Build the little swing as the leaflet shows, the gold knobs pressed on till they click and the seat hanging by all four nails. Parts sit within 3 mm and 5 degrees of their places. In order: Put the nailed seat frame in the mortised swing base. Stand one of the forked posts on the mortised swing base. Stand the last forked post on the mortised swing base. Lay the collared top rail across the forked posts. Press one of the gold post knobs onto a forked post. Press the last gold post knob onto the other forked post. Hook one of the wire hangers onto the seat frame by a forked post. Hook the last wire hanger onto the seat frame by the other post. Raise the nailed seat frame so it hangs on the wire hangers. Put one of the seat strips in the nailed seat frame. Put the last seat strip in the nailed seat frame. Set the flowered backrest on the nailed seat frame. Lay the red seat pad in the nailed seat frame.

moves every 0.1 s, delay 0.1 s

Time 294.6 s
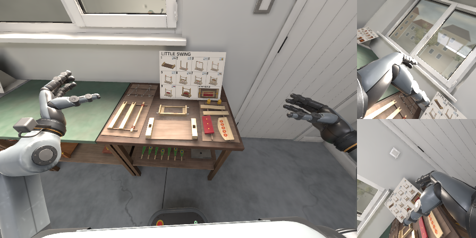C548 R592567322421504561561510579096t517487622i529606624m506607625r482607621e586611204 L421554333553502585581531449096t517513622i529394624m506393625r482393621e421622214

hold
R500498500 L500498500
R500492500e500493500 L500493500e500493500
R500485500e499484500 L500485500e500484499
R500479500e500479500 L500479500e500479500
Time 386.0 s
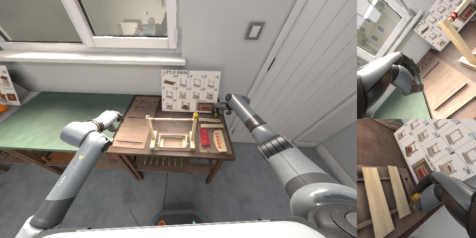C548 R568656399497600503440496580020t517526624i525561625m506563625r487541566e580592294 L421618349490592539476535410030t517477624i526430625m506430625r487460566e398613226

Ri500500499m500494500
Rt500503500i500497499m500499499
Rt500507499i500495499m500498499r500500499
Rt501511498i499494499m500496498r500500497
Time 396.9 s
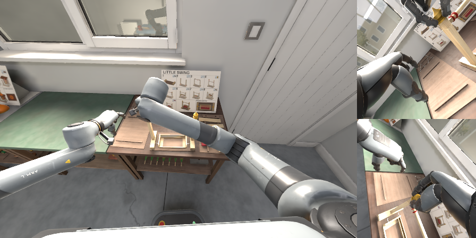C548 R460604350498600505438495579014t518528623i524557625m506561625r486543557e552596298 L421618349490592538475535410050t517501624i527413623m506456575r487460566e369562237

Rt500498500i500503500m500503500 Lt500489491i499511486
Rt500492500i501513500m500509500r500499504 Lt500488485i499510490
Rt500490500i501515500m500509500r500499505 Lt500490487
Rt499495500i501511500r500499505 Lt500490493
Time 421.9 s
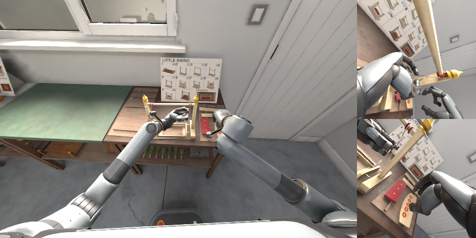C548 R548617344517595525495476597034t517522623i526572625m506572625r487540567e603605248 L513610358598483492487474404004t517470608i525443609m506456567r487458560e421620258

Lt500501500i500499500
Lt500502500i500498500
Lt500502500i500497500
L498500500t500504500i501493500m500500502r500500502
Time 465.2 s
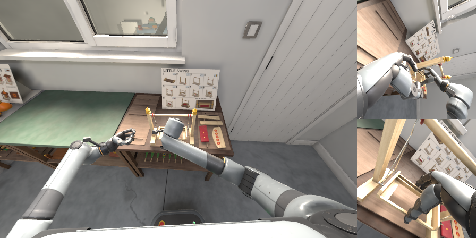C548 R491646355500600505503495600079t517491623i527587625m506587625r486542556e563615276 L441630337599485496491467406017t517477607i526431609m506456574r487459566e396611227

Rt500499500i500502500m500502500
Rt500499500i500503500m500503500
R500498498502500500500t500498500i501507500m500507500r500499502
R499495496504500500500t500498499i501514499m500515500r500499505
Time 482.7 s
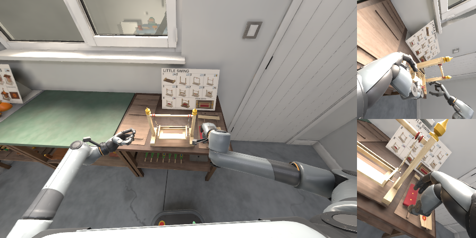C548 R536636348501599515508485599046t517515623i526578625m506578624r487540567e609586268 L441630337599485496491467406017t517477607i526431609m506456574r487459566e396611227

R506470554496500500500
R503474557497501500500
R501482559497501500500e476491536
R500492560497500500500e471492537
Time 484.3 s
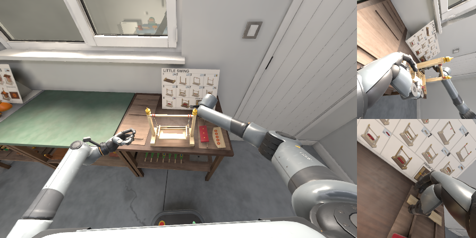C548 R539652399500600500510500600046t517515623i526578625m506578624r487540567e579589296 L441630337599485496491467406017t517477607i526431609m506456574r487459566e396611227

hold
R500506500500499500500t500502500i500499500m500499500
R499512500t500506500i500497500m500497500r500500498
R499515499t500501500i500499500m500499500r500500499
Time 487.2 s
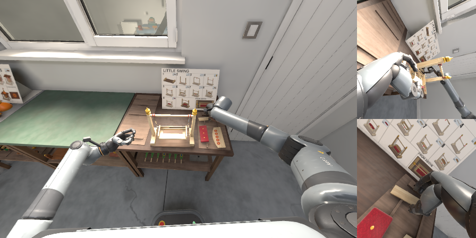C548 R555653393499600499494501600044t517517624i526577625m506577624r487540567e593586289 L441630337599485496491467406017t517477607i526431609m506456574r487459566e396611227

R505510499
R501510499
R500508499
R500506500
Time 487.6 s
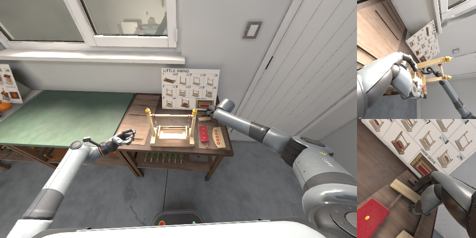C548 R556658393499600499491501600044t517517624i526577625m506577624r487540567e592587288 L441630337599485496491467406017t517477607i526431609m506456574r487459566e396611227

hold
hold
hold
Rt500503500i500497500m500498500
Rt500505500i499494500m500496500
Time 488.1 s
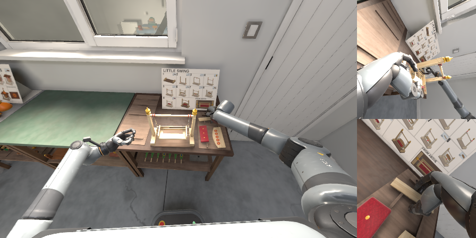C548 R556659393499600499491501600043t517517624i526577625m506576624r487540567e592587288 L441630337599485496491467406017t517477607i526431609m506456574r487459566e396611227

Rt500505500m500496500
Rt500505500i499494500m500496500
Rt500504500i499494500m500496500
Rt500504500i499494500m500496500
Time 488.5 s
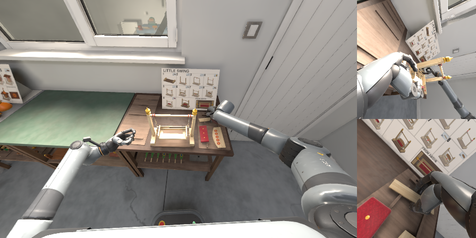C548 R556659393499600499491501600030t517523624i525569625m506571624r487540567e592588288 L441630337599485496491467406017t517477607i526431609m506456574r487459566e396611227

Rt500504500i499494500m500496500
Rt500499500i500499499m500496500
Rt501503499i500497499m500499500
Rt501508498i500495498m500499499r500500499
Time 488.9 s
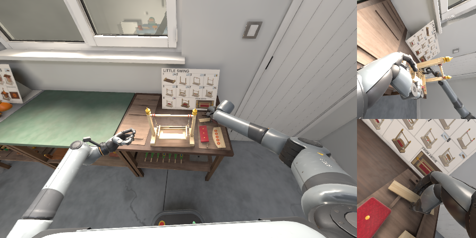C548 R556659393499600499491501600028t516522624i525567625m506567625r487540567e592587288 L441630337599485496491467406017t517477607i526431609m506456574r487459566e396611227

Rt501513498i499493499m500498499r500500497
Rt501514497i499492498m500496498
Rr500500497
Rm500495498r500500497
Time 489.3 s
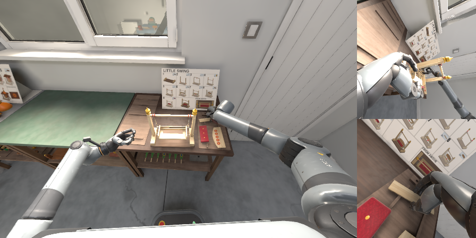C548 R556659393499600499491501600026t516525623i525566625m506568624r487540564e592587288 L441630337599485496491467406017t517477607i526431609m506456574r487459566e396611227

Rm500495499r500500497
hold
Rr500500497
hold
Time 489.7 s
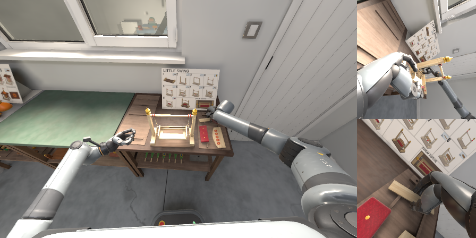C548 R556659393499600499491501600026t516525623i525566625m506568624r487540560e592588288 L441630337599485496491467406017t517477607i526431609m506456574r487459566e396611227

hold
R500498500r500501498
R500496500
R500493500
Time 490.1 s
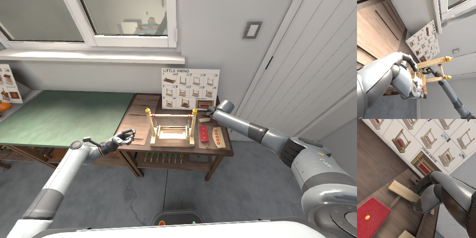C548 R556658393499600499491501600026t516525623i525566625m506568624r487541557e592587288 L441630337599485496491467406017t517477607i526431609m506456574r487459566e396611227

R500491500r500501499
R500488499
R501486497501500500500e509493497
R502487488504501500500e517495488
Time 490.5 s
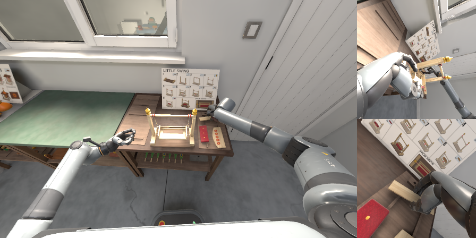C548 R556653392499600500491500600026t516525623i525566625m506568624r487542557e595585288 L441630337599485496491467406017t517477607i526431609m506456574r487459566e396611227

R503489476506503500500
R503492461507503500500
R501495449507502500500
R497498441506502499500
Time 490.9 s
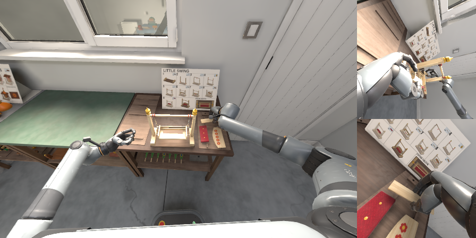C548 R557649377500599510494490599026t516525623i525566625m506568624r487542557e606586273 L441630337599485495491467406017t517477607i526431609m506456574r487459566e396611227

R493498439505502500500e523500458
R486497440504502500500e518499463
R479496442503502500500e510503468
R470494446503502500500e503509476
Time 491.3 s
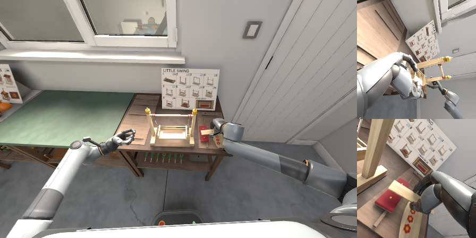C548 R551648352502598518497483598026t516525623i525566625m506568624r487542557e614587257 L441630337599485496491467406017t517477607i526431609m506456574r487459566e396611227

R462492452503501500500
R454489463504501499500
R447487472504502499500
R442486482504502500500e465536517
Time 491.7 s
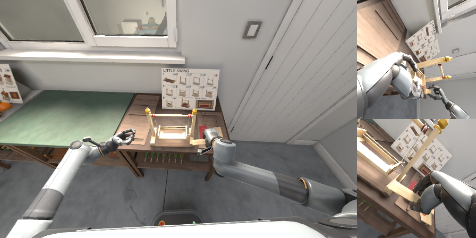C548 R531643335503597524499476597026t516525623i525566625m506568624r487542557e608597254 L441630337599485496491467406017t517477607i526431609m506456574r487459566e396611227

R440485491504502500500e458534525
R440486500505502499500e450531529
R441488508506502499500e446525530
R446491517506502500500e448516530
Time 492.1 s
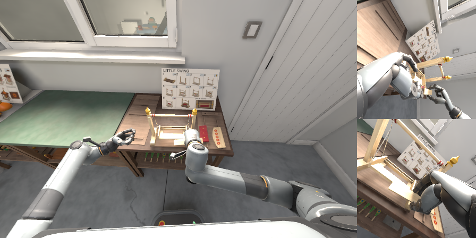C548 R506637335505595531502469595026t516525623i525566625m506568624r487542557e587611266 L441630337599485496491467406017t517477607i526431609m506456574r487459566e396611227

R453495524506502500500e453508528
R470500527506502500500
R485504525505501500500
R496505521503500500500
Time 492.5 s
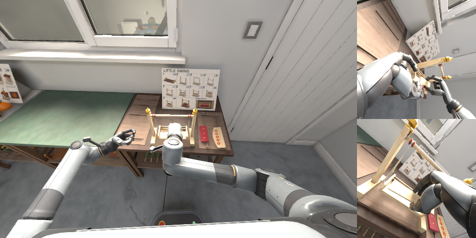C548 R492637347507592539505461592026t516525623i525566625m506568624r487542557e572613275 L441630337599485496491467406017t517477607i526431609m506456574r487459566e396611227

R500504516
R501503509
hold
hold
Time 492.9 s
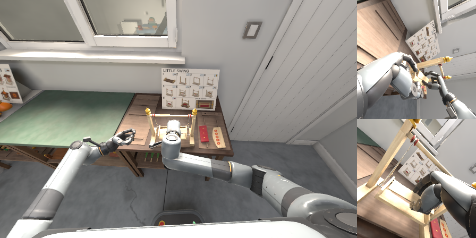C548 R492638351507592540505460591026t516525623i525566625m506568624r487542557e571612277 L441630337599485496491467406017t517477607i526431609m506456574r487459566e396611227

R501500500t503512497m500495498r500501500
hold
hold
R500502502499501500500
R500505504497501499500
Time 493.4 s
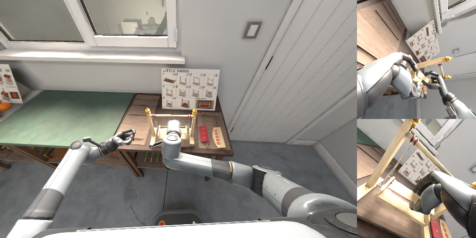C548 R492638351507592540505460592026t517524623i525566625m506567624r486543556e571612277 L441630337599485496491467406017t517477607i526431609m506456574r487459566e396611227

R498505505496501499500
R497504504496501500500
R497504502497501501500
R497505501498501502500t500512497
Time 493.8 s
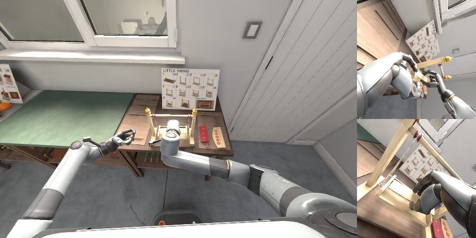C548 R491641353508594534506465594026t517524623i525566625m506567624r486543556e568612278 L441630337599485496491467406017t517477607i526431609m506456574r487459566e396611227

R498505501498500504500
R501505500499500505500
R503503500500500504500
R502501500500500503500
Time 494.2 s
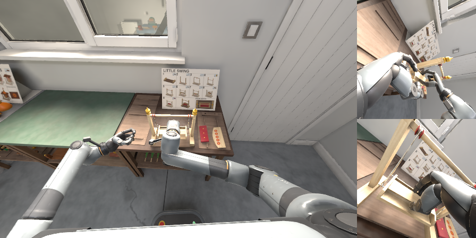C548 R491643353503595532509468594026t516524623i525566625m506567624r486543556e569613276 L441630337599485496491467406017t517477607i526431609m506456574r487459566e396611227

hold
hold
R500500500
hold
Rt501509499i500495499m500497499
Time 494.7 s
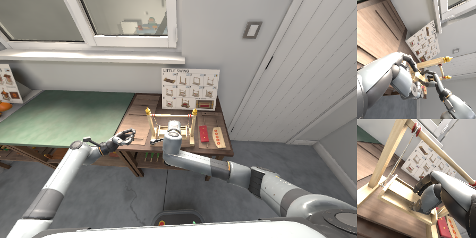C548 R491643353501595532509468594026t516524623i525566625m506567624r486543556e569613276 L441630337599485496491467406017t517477607i526431609m506456574r487459566e396611227

R500500499499498499500t500503500i500498500m500499500
R500499498498497499500t500499500i500501500m500501500e504496504
R500498499497497499500i500501500m500501500
R500498501497497499500t500499500i500502500m500502500
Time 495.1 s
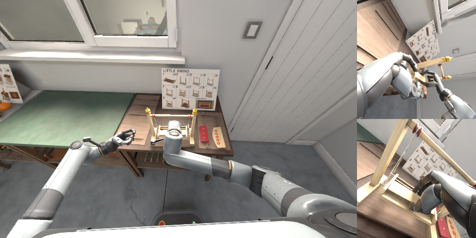C548 R491643353501595530506470595029t516522624i525567625m506569624r486543556e571612277 L441630337599485496491467406017t517477607i526431609m506456574r487459566e396611227

R500498502498498499500t500498500i500502500m500503500
R500498503t500494500i501507500m500506500r500499502
R500499503t501490500i501513500m500511500r500499505
R500499503t501486500i502516500m500515500r500499505
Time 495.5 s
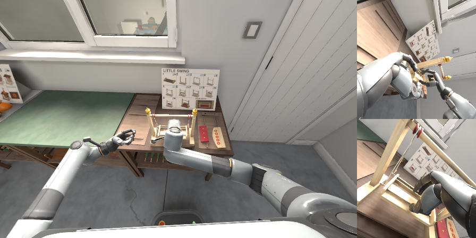C548 R491642354501596528504472596042t516517624i526575625m506575624r487542559e571611278 L441630337599485496491467406017t517477607i526431609m506456574r487459566e396611227

R500500503498500500500t501489500i501513499m500512500r500499505
R500500504496500500500t500493500m500507500r500499505
R500501505493500500500i500503500r500499504
R500502505490500500500r500499503
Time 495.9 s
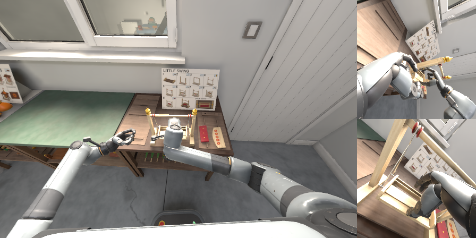C548 R491642356501597522504478597065t517506624i527588624m506587624r487541565e569611279 L441630337599485496491467406017t517477607i526431609m506456574r487459566e396611227

R500503505488500500500m500501500
R500502506489500501500
R500501503493500501500
R500500500498500500500
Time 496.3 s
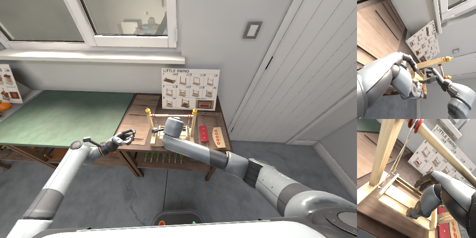C548 R491644357500600507504493600066t517505624i527588625m506588624r487540567e566610282 L441630337599485496491467406017t517477607i526431609m506456574r487459566e396611227

R500499500
hold
Rt500503500i500498500m500497500
R500502502497500500500t500508500i499493500m500492500
R501504503495500500500t500512500i499489500m500488500
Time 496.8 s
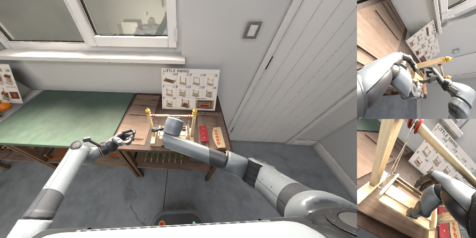C548 R491644357500600507504493600063t517507624i527587625m506586624r487540567e566610282 L441630337599485496491467406017t517477607i526431609m506456574r487459566e396611227

R501503503t500511500i499489500m500489500
R500501502499500500500t500501500i500501500m500501500
R500500503t501501500i500503500m500502500r500500498
R500501503t501504499i500501499m500500499r500500497
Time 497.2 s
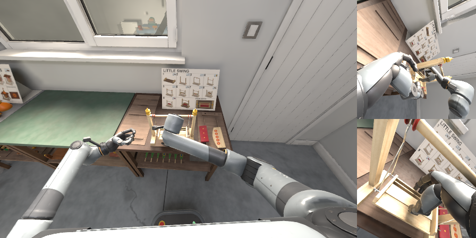C548 R491644358500600503504497600047t517515624i526579625m506579625r487540567e565609283 L441630337599485496491467406017t517477607i526431609m506456574r487459566e396611227

R500500503t501511499i499493499m500492499r500500497
R500500503t500510499r500500497
Rt499500501i500497501m500498501r500500503
R500500501t499499500i500500501m500501500r500500503
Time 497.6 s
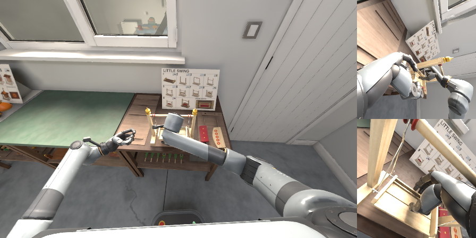C548 R491645360500600503504497600032t517525623i526574624m506573624r487540563e565609284 L441630337599485496491467406017t517477607i526431609m506456574r487459566e396611227

Rt500495500m500501500r500500503
R500499500t500497500
Ri500499500m500500501
hold
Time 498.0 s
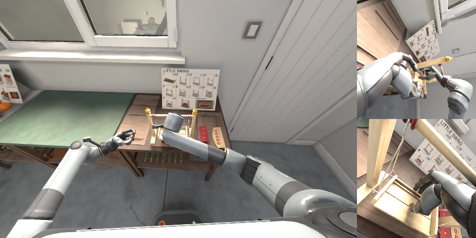C548 R491645360500600503504497600038t517520623i526575625m506574624r487540566e565609284 L441630337599485496491467406017t517477607i526431609m506456574r487459566e396611227

Rt500497500i500502499m500503500
Rt500492500i501508500m500508500
Rt500487500i501513500m500513500
hold
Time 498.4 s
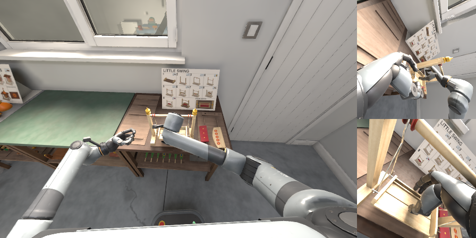C548 R491644360500600503504497600053t517512624i527582625m506582625r487540566e565609284 L441630337599485496491467406017t517477607i526431609m506456574r487459566e396611227

hold
R500497499502500500500
R500493498504500500500
R500493497507500500500
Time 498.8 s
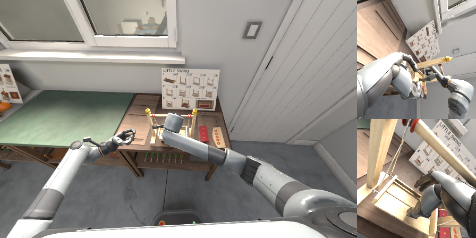C548 R491643359500600506504494600065t517506623i527587625m506588625r487540566e565609283 L441630337599485496491467406017t517477607i526431609m506456574r487459566e396611227

R501495496510500500500e509501496
R501496495514500500500
R500495493516500499500
R500495489517500499500
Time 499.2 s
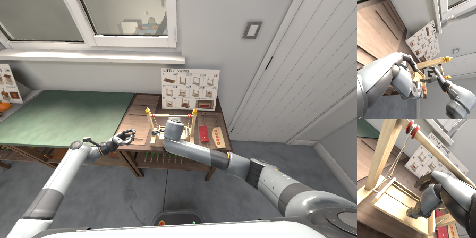C548 R491641358501597525504475597065t517506623i527587625m506588625r487540566e569610280 L441630337599485496491467406017t517477607i526431609m506456574r487459566e396611227

R500495484517500500500
R501493474514500500500
R503492465510500500500e512505485
R506491462e513504486
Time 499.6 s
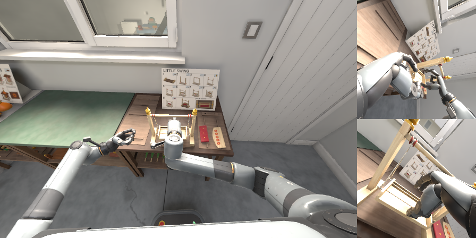C548 R491637348502589545503455589065t517506623i527587625m506588625r487540566e574613274 L441630337599485496491467406017t517477607i526431609m506456574r487459566e396611227

R508490465499500499500e511504487
R507492474493499495500e505501494
R507495483488496490500
R512498489484493486500
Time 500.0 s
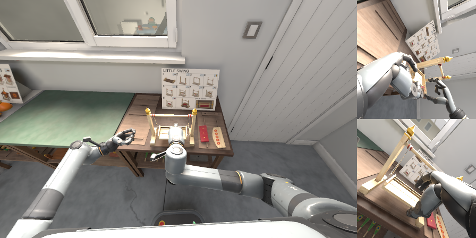C548 R494634336507592537498463593065t517506623i527587625m506588625r487540566e577613271 L441630337599485496491467406017t517477607i526431609m506456574r487459566e396611227

R519501490481490484500
R527503490480487485500
R534505491480486487500
R541507493480484489500e534481498
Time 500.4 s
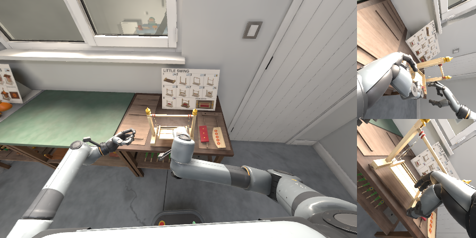C548 R506636330523597512475494597065t517506623i527587625m506588625r487540566e585609272 L441630337599485496491467406017t517477607i526431609m506456574r487459566e396611227

R546509496481482491500
R550511502482479493500
R552511508483478496500
R552510516484477499500
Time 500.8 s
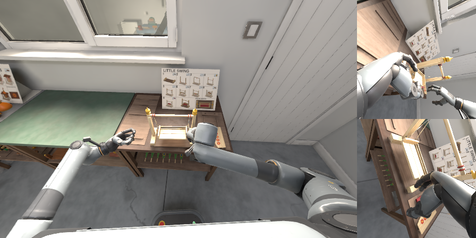C548 R528640330533594494448523582065t517506623i527587625m506588625r487540566e602596268 L441630337599485496491467406017t517477607i526431609m506456574r487459566e396611227

R550509524486476501500
R544507534490476504500
R540506541492477506500
R534505545495478507500
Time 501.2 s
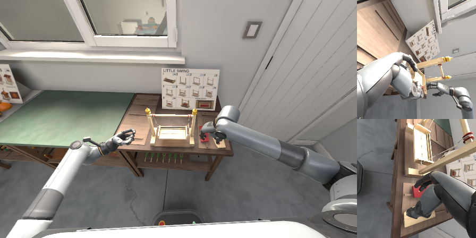C548 R547643343531595490422532553065t517506623i527587625m506588625r487540566e610584269 L441630337599485496491467406017t517477607i526431609m506456574r487459566e396611227

R530504548498479508500
R526506548500481508500
R522509544501484508500
R516513532501488506500
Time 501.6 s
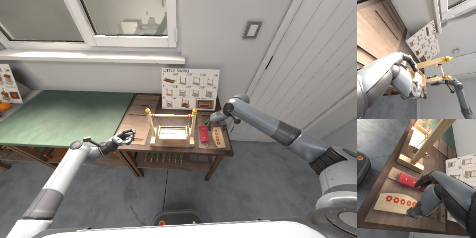C548 R559646363521598496406521528065t517506623i527587625m506588625r487540566e603583280 L441630337599485496491467406017t517477607i526431609m506456574r487459566e396611227

R512515519502493503500
R508516509502497501500
R504513502
R502508500500500500500
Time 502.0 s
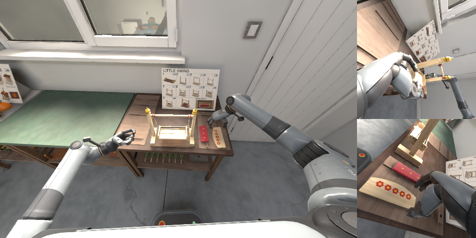C548 R563652369518598498404518522065t517506623i527587625m506588625r487540566e599585283 L441630337599485496491467406017t517477607i526431609m506456574r487459566e396611227

hold
R500501500
hold
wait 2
R501505500
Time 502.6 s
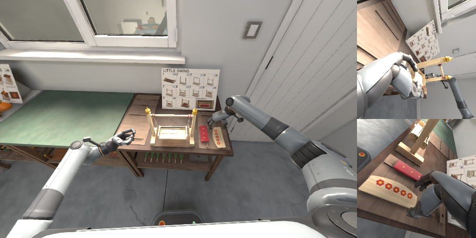C548 R563653369518598498404518522065t517506623i527587625m506588625r487540566e599586283 L441630337599485496491467406017t517477607i526431609m506456574r487459566e396611227

R502510501500499499500
R503512501
R502510501
R501508500
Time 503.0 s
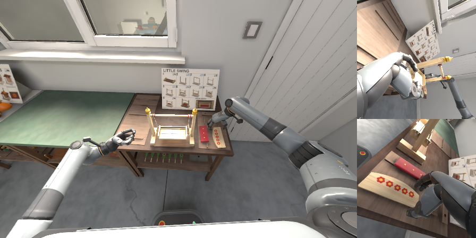C548 R564657369519598498404519521065t517506623i527587625m506588625r487540566e597587284 L441630337599485496491467406017t517477607i526431609m506456574r487459566e396611227

R501507499
hold
R502507499500500499500
Ri500502500
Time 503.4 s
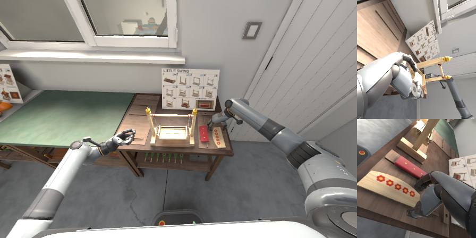C548 R564658370517598499404517521064t517506623i527586625m506588625r487540566e597588285 L441630337599485496491467406017t517477607i526431609m506456574r487459566e396611227

hold
R502506500t500504500i500498500m500497500
R501503500500500499500t500506500i500495500m500495500
R500500500i499494500m500495500
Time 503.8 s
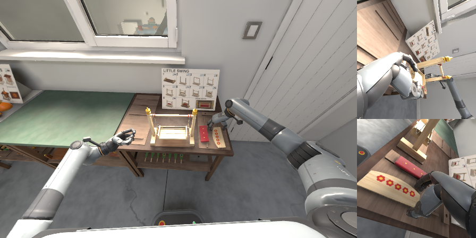C548 R564658370517599499404517521060t517509623i527585624m506585625r487540566e597588284 L441630337599485496491467406017t517477607i526431609m506456574r487459566e396611227

Rt500505500m500495500
Rt500504500i500495500m500495500
R500499499500500500500t500504500i500495500m500495500
Rt500504500i500495500m500495500
